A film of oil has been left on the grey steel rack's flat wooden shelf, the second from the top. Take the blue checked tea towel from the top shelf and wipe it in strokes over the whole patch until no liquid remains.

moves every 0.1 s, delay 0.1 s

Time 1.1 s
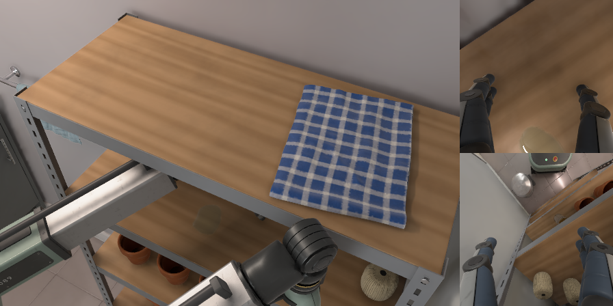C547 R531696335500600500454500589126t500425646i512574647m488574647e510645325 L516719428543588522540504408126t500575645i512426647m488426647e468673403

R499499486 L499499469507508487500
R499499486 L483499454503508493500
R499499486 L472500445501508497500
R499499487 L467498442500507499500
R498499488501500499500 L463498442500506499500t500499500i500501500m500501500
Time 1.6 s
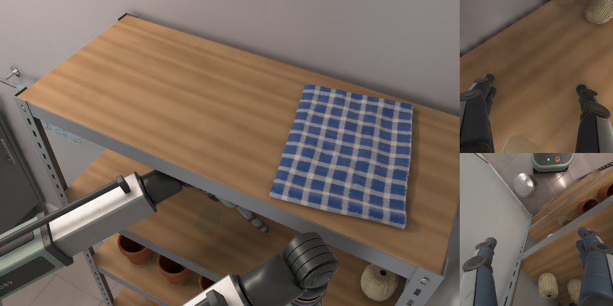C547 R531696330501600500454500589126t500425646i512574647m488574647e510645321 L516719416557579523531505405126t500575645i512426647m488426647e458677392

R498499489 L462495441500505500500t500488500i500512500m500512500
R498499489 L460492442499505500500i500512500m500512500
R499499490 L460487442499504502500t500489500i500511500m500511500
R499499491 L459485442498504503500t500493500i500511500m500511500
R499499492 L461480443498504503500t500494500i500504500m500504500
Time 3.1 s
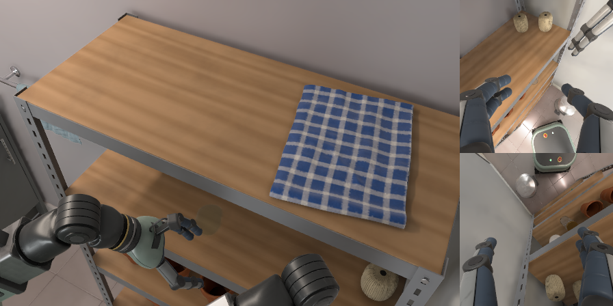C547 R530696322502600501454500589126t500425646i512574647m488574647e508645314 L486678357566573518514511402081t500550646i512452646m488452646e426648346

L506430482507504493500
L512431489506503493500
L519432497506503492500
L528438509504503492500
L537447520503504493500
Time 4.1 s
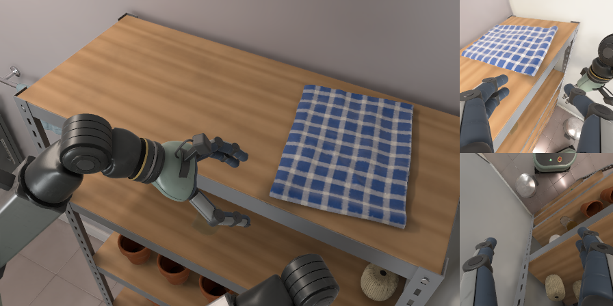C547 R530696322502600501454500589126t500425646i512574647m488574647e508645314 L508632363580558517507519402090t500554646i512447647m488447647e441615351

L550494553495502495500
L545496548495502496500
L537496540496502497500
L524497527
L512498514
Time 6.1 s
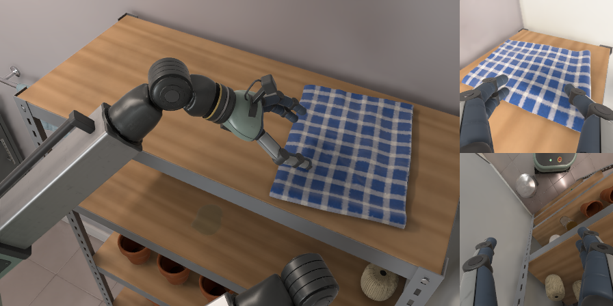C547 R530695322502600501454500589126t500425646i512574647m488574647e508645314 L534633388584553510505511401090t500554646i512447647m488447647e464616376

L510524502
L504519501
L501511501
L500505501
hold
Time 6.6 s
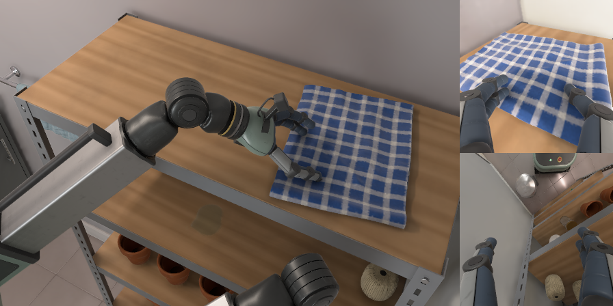C547 R530695322502600501454500589126t500425646i512574647m488574647e508645314 L537640388584553510506510401090t500554646i512447647m488447647e466622376

R500500500 Lt500500499
hold
hold
L500504501t500495500i500503500m500503500
Lt500484500i500511500m500512500
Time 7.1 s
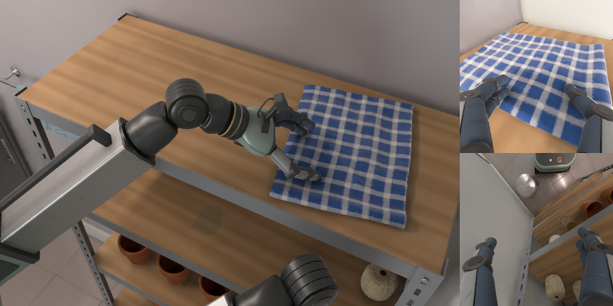C547 R530696322502600501454500589126t500425646i512574647m488574647e508645313 L537640388584553510506510401090t500554645i512447647m488447647e466622376

L500505501t500471498i500521499m500521499
L500504501502501501500t500464495i500526498m500528498
Lt500471494i500523497m500527497
L501504499501501501500t500480494i500519496m500526496
L501504498500501501500t500498499i500505499m500514498
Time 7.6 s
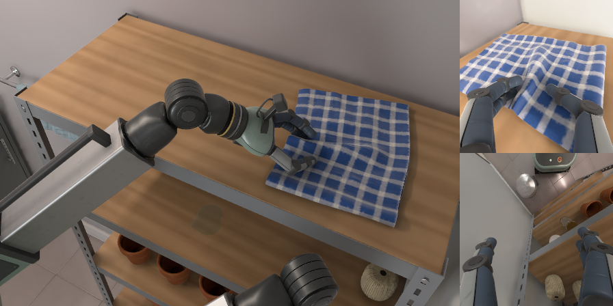C547 R530695322502600501454500589126t500425646i512574647m488574647e508645314 L537640389584552511505512401033t500519641i512473645m488464646e466623376

L501504498500501501500t500512504i500494501m500503500
L501504499500501501500t500527506i500481503m500489502
L501504499500501501500t500516505i500489503m500496502
L502504501501501501500t500513502i500491501m500492502
Lt500506502i500499501m500496502
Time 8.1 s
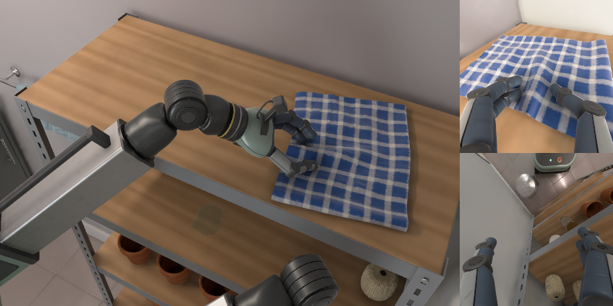C547 R530695322502600501454500589126t500425646i512574647m488574647e508645313 L537640388584553511504514401046t500531644i512467646m488468646e466623376

L502504501501501501500m500496501
L502505500502501501500t500503501m500499500
L502505500502502501500t500493499i500506499m500507499
L502505500503502501500t500484496i500513497m500514497
Lt500474491i500521494m500523494
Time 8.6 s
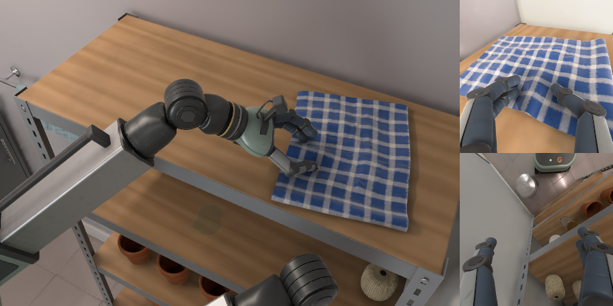C547 R530695322502600501454500589126t500425646i512574647m488574647e508645314 L537640388585552510502516401047t500530645i512467647m488466647e466623376

L501504502503501501500t500472489i500523493m500526493
L500503500503502501500t500480492i500518495m500524494
L500503498503502501500t500493499i500508499m500516497
L501504498503502502500t500501504i500502502m500510499
L501504499503502502500t500504504i500500502m500507499
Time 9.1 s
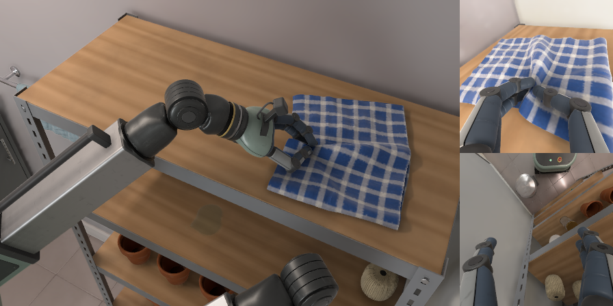C547 R530695322502600501454500589126t500425646i512574647m488574647e508645314 L537640389585552511500521402000t500503637i512489642m488483644e466623376

L502504499503503501500t500507505i500498502m500505500
L502503499504504501500t500511506i500493503m500496502
L502503499504504501500t500514506i500493504m500500503
L501502500505504501500t500508504i500495502m500497502
Lt500494498i500506499m500505499
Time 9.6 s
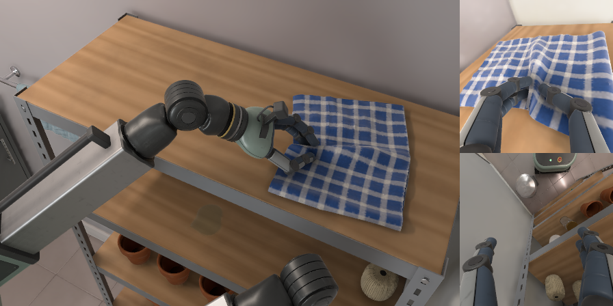C547 R530695322502600501454500589126t500425646i512574647m488574647e508645313 L537641388584553511496527404014t500514644i512484646m488481646e466623376

L501502501t500482492i500515494m500513495
L501501501t500473485i500522490m500521491
L501501500500500501500t500477486i500519491m500523490
L500501500t500480488
L500501500i500518492
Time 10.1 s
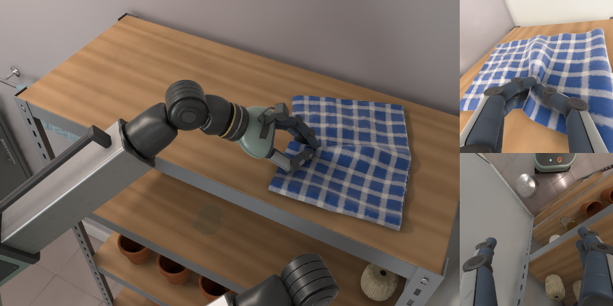C547 R530695322502600501454500589126t500425646i512574647m488574647e508645314 L537640388584552511494530405000t500504641i512491644m488486645e466623376

L498497500
L496493499
L492486499m500519492
L489479498t500482489i500517492m500519492
L486473497
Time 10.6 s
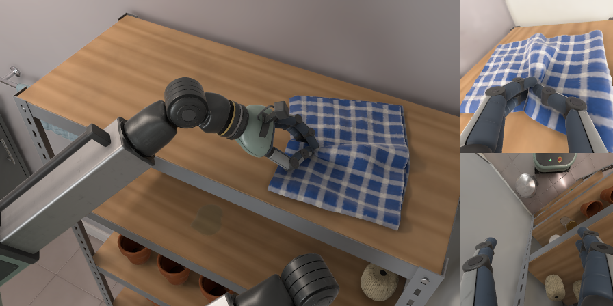C547 R530696322502600501454500589126t500425646i512574647m488574647e508645314 L537639388584553511493530405000t500502640i512493644m488487644e466621376

L486472497t500483489m500520491
L490479498t500483489i500510495m500521491
L494488499
hold
Lt500482489i500511494
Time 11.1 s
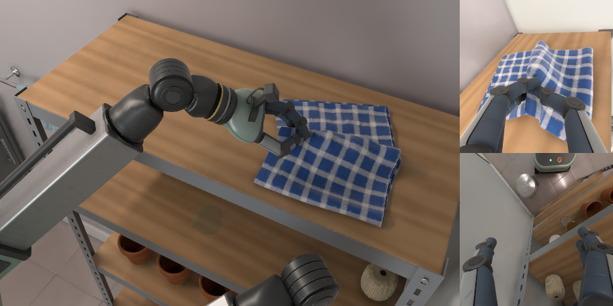C547 R530696322502600501454500589126t500425646i512574647m488574647e508645313 L532630387584553511493530405000t500501640i512500642m488487645e462613375

hold
hold
L493494492499500499500m500522490
L485489482498500499500t500482488
L473484468496500499500
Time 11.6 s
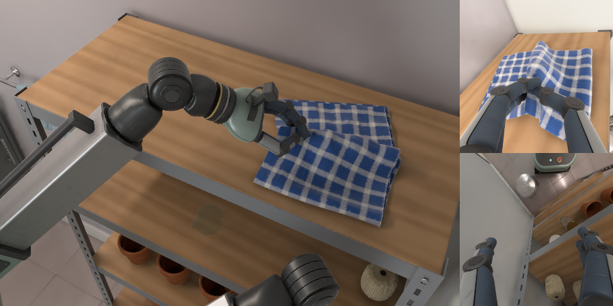C547 R530696322502600501454500589126t500425646i512574647m488574647e508645314 L532630386584553511493529405000t500500640i512500642m488487645e462613374

L464483457495499499500
L456489450493499500500
L453498449493498502500
L452512452493497504500
L454525457493495505500
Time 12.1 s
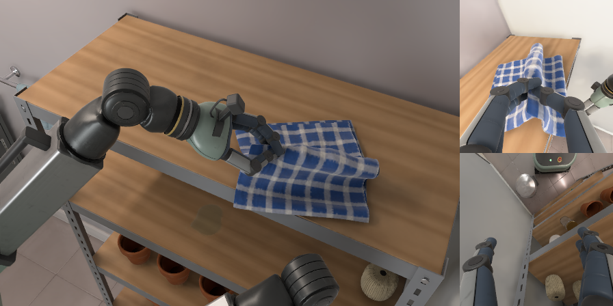C547 R530696322502600501454500589126t500425646i512574647m488574647e508645314 L517625370584553508495522403000t500500640i512500642m488487645e448610361

L456539467493493507500
L459549478494491508500
L463556491495488508500
L468561501496486508500
L473563509498484508500
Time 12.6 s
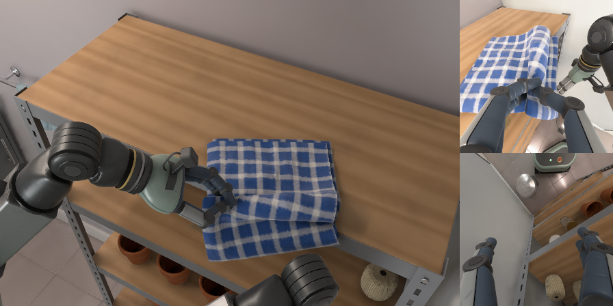C547 R530696322502600501454500589126t500425646i512574647m488574647e508645314 L499641357578561512504514401000t500500640i512500642m488487645e434621348

L476564515499483509500i500512494
L478564518500482509500
L479564519500482508500
L479564520500482508500t500482488i500512493
L478563521500482507500m500523490
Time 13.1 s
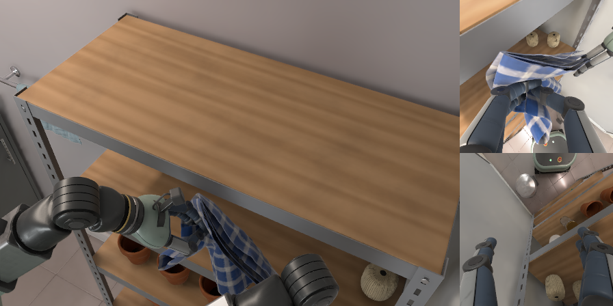C547 R530696322502600501454500589126t500425646i512574647m488574647e508645313 L489668362566570528526513404000t500500640i512500642m488487646e429641345

L476559526500484506500
L473553533500487505500t500481488
L472540545500490503500m500523489
L472528554501493502500
L475518562501494501500
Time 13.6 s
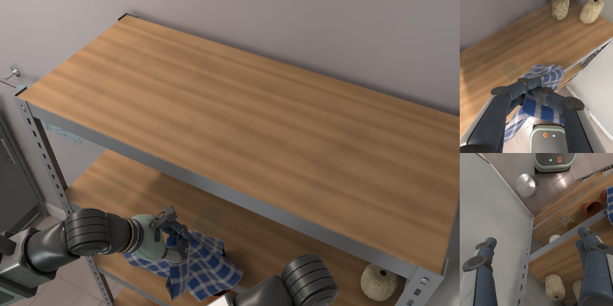C547 R530696322502600501454500589126t500425646i512574647m488574647e508645313 L479692375553574540545516412000t500500641i512500642m488487646e425660348

L478512566502494500500
L481511568502494500500i500513493
L483512568503493499500
L487518567504492499500
L493525563504492498500
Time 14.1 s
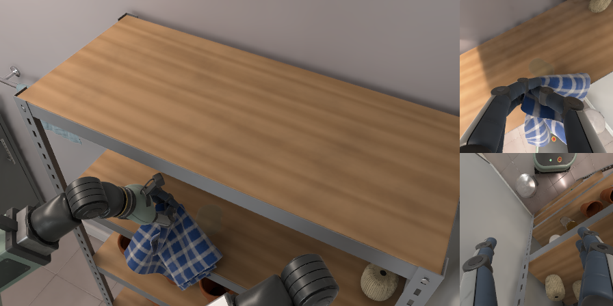C547 R530696322502600501454500589126t500425646i512574647m488574647e508645313 L469699402549574546552518417000t500500641i512500642m488487646e419666366

L507534551503494498500
L521540537501496499500
L534540519499499500500
L541535504497501500500
L543529491497502500500
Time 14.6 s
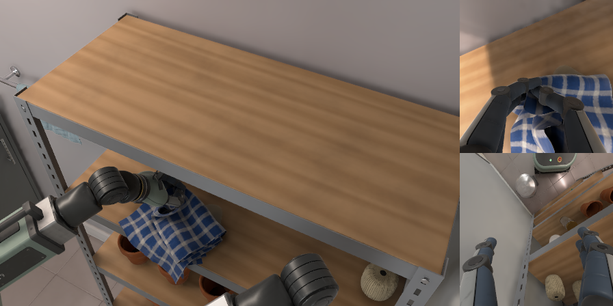C547 R530696322502600501454500589126t500425646i512574647m488574647e508645313 L473712422546572552559519421000t500500641i512500642m488487646e424677379

L540523483
L534518480
L526513481500500500500m500524489
L517509487
hold
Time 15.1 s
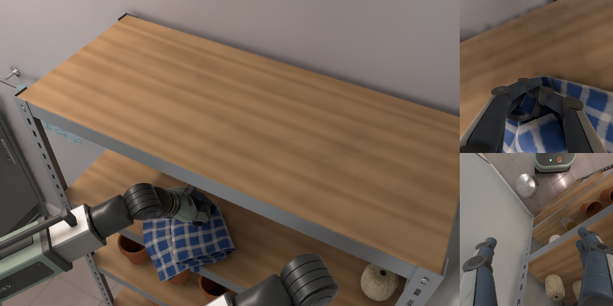C547 R530695322502600501454500589126t500425646i512574647m488574647e508645314 L489722416547573550557518420000t500499640i512500643m488486646e439683376

hold
hold
hold
hold
L494504506
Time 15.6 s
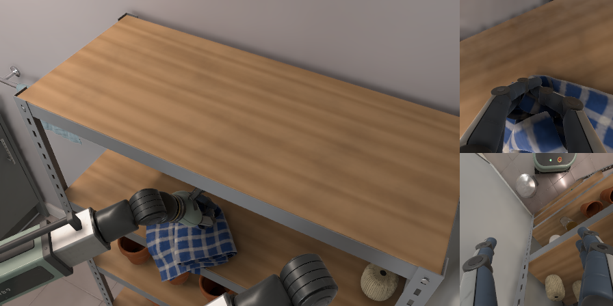C547 R530695322502600501454500589126t500425646i512574647m488574647e508645313 L490722415547573550558518420000t500499640i512500643m488486646e439683376

L486503514
L474503524
L465503531t500481488
L464503532
L470502528
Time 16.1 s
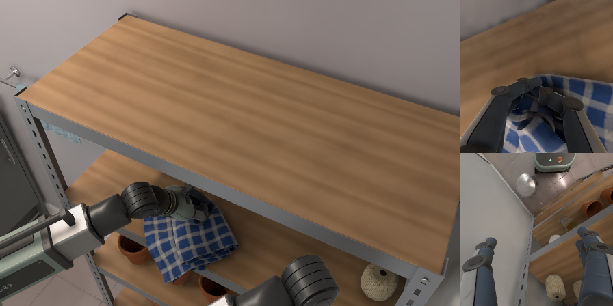C547 R530696322502600501454500589126t500425646i512574647m488574647e508645313 L485722420547573550557517420000t500499640i512500643m488486646e433684380

R500499501 L488502518
L506502507
L524502496
L537502489m500525488
L546501484
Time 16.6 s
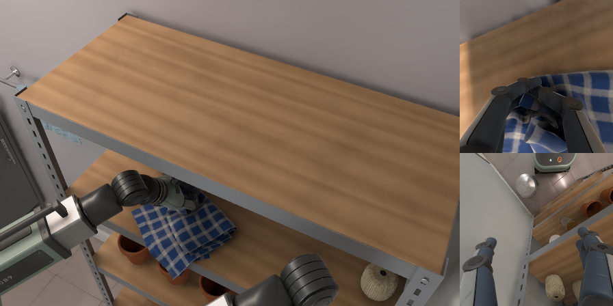C547 R530695322502600501454500589126t500425646i512574647m488574647e508645314 L481722426547573550557517420000t500499641i512500643m488486647e431684385

L548501483i500514492
L542501485500500500500
L533501490
L515501499
L498501509
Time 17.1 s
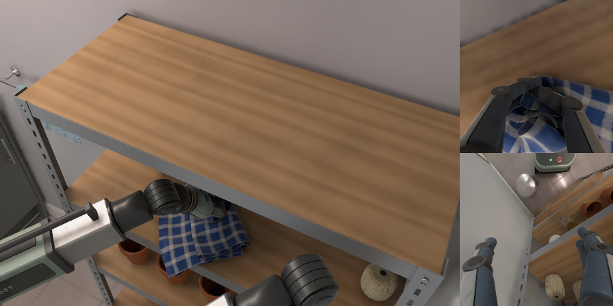C547 R530695322502600501454500589126t500425646i512574647m488574647e508645313 L498723421547573550558518420000t500499641i512500643m488486647e447683381

L480501519
L467501526t500481487
L460501530
L457500530
L463500527
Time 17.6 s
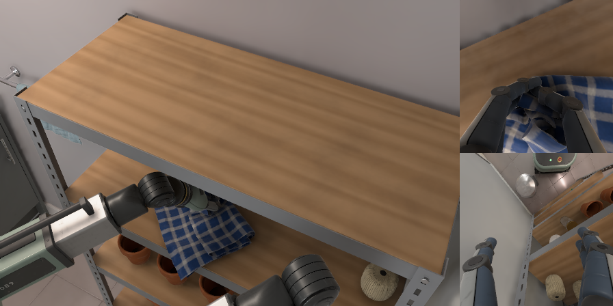C547 R530696322502600501454500589126t500425646i512574647m488574647e508645313 L492723427547573550557517420000t500499641i512500643m488486647e441683386

L472500523
L489500513
L507500504
L525500494
L537501487
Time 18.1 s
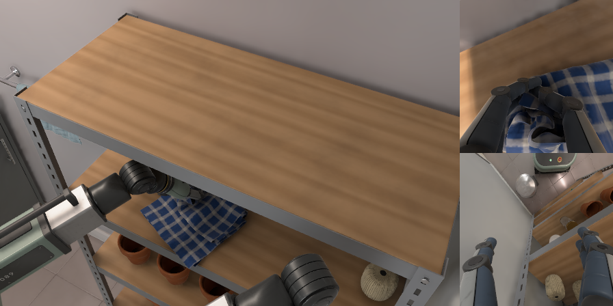C547 R530695322502600501454500589126t500425646i512574647m488574647e508645313 L483723435547573550558517420000t500499641i512500643m488486647e433684392

L545501483
L546501481
L541501484
L532501489
L514500498
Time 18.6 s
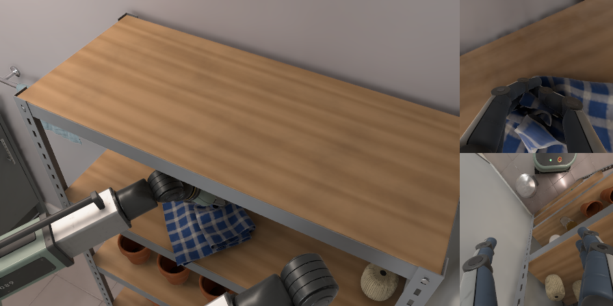C547 R530695322502600501454500589126t500425646i512574647m488574647e508645314 L499723429547573550558518420000t500499641i512500643m488486647e449683388

L497500507
L479501516
L467501524
L458500528
L456500529
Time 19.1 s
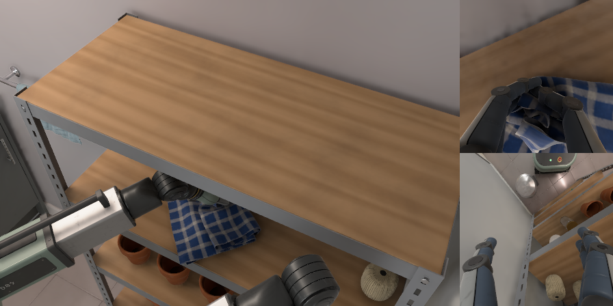C547 R530696322502600501454500589126t500425646i512574647m488574647e508645313 L498723432547573550557518420000t500499641i512500643m488486647e448683390

L462500526
L471500521
L486500511
L499501502
L512501494
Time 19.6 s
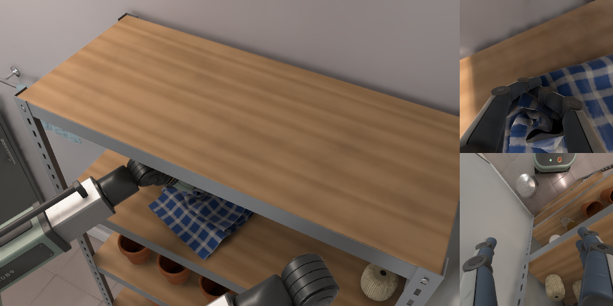C547 R530695322502600501454500589126t500425646i512574647m488574647e508645313 L485723441547573550558517420000t500499641i512500643m488486647e436683397

L521501488
L530500483
L536500479
L540500475
L543500473
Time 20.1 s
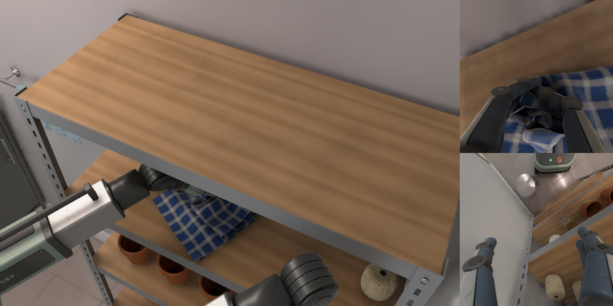C547 R530695322502600501454500589126t500425646i512574647m488574647e508645314 L494723436547573550558518420000t500499641i512500643m488486647e444683394

L544500470
L544501469
L541501467
L538501467
L532501466
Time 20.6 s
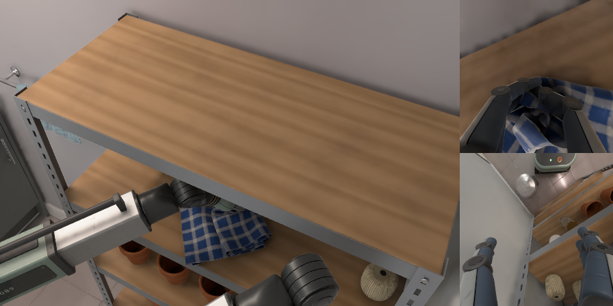C547 R530695322502600501454500589126t500425646i512574647m488574647e508645313 L511723425547573550558518420000t500499641i512500643m488486647e460683385

L526500466
L517500467
L509501469
L503501478
hold
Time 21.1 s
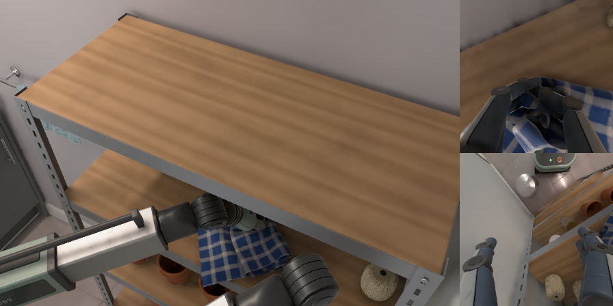C547 R530695322502600501454500589126t500425646i512574647m488574647e508645313 L521723412547573550558518420000t500499641i512500643m488486647e469683375

hold
L500501498
hold
hold
hold
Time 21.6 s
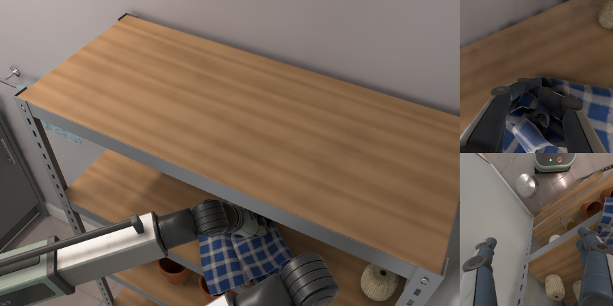C547 R530695322502600501454500589126t500425646i512574647m488574647e508645313 L521723409547573550558518420000t500499641i512500643m488486647e469683372

hold
hold
hold
hold
hold
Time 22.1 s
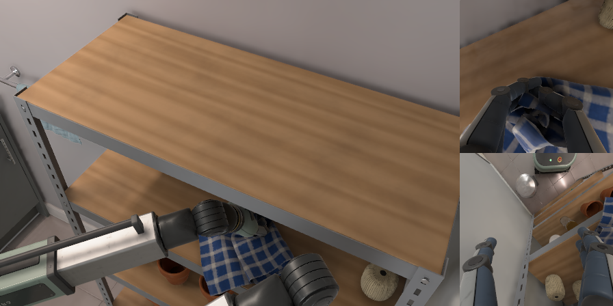C547 R530695322502600501454500589126t500425646i512574647m488574647e508645313 L522723409547573550557518420000t500499641i512500643m488486647e469683372

hold
hold
hold
hold
hold
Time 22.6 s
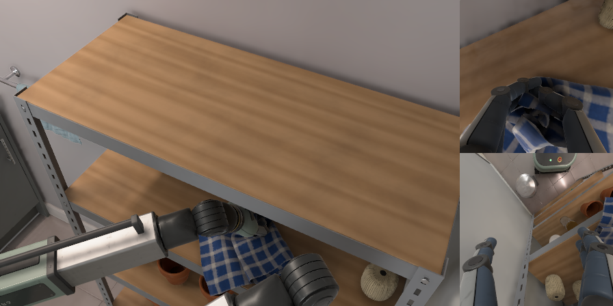C547 R530695322502600501454500589126t500425646i512574647m488574647e508645313 L522723409547573550557518420000t500499641i512500643m488486647e469683372

hold
hold
L508501499
L518501500500500499500
L533501500501500499500
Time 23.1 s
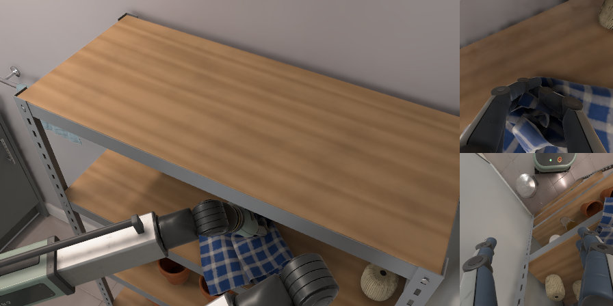C547 R530695322502600501454500589126t500425646i512574647m488574647e508645313 L522723409547573550558518420000t500499641i512500643m488486647e470683372

L543501501502500498500
L549501501
L550501501502500498500
L544501502
L535501502501500498500
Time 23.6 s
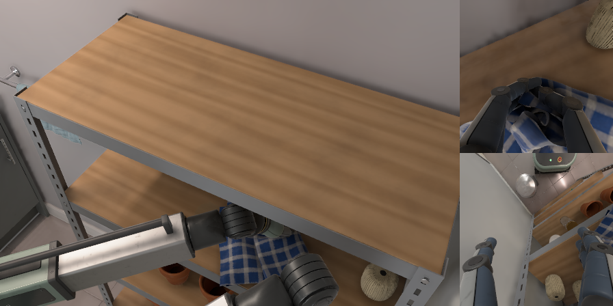C547 R530695322502600501454500589126t500425646i512574647m488574647e508645313 L538723409548571552558519421000t500499641i512500643m488486647e485683372

L522501501
hold
hold
hold
hold
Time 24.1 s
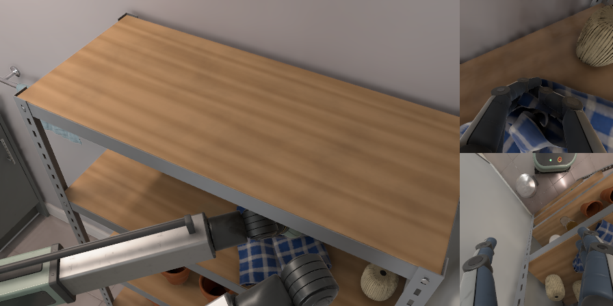C547 R530695322502600501454500589126t500425646i512574647m488574647e508645314 L547723409549570552558519421000t500499641i512500643m488486647e493684372

hold
L500498501t500483489i500512493m500524489
L500496501t500497497i500499499m500512495
L500493501t500521504i500481503m500492499
L500491501t500530505i500475504m500482500
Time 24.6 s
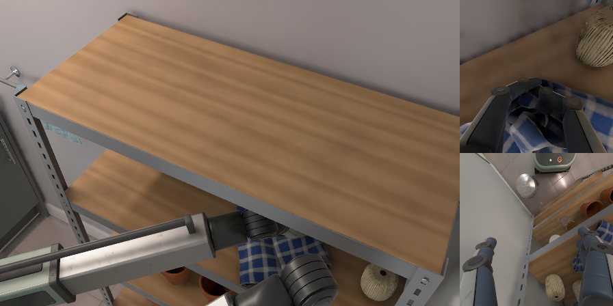C547 R530695322502600501454500589126t500425646i512574647m488574647e508645313 L547722409549570552558519421000t500499641i512499643m488486647e493683372

L500488500t500531505i500474504m500479500
L498486499t500529501i500472501m500483500
L494483496502500498500t500512500i500486500m500494500
L488480492504500496500t500504500i500495500
L480475485506500494500i500502500
